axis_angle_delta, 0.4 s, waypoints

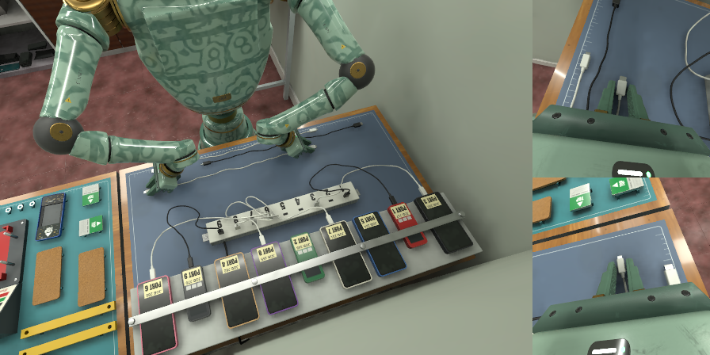R 310 -304 16, -1 -72 -70, -100 1 0, 19. L 314 254 16, 1 71 -70, 100 -1 0, 23. Base. Camera 805 -52 832, -45 13 -88, 30 95 -1

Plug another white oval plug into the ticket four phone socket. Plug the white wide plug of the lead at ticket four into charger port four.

right position: 0.0 0.0 0.1; rotation: 0.78 -0.26 0.57 0.5; gripper: 0.0
left position: 0.0 0.0 0.2; rotation: -0.60 0.02 -0.80 0.4; gripper: 0.0
base: 0.0 0.0 0.1
